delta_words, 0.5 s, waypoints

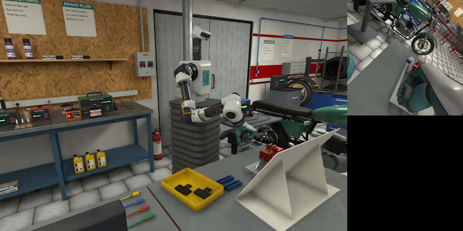R 341 398 922, 1 100 0, 86 0 52, 8, tips 15 31 124, 16 64 125, 6 44 64, -10 41 57, -22 41 51. Base. Camera 533, -1 25 97, 100 3 0

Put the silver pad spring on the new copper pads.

R right 102 up 21 near 14 tipaway 0 close 8t502519494i503482494m500501499r500500500l500500500 B500500500
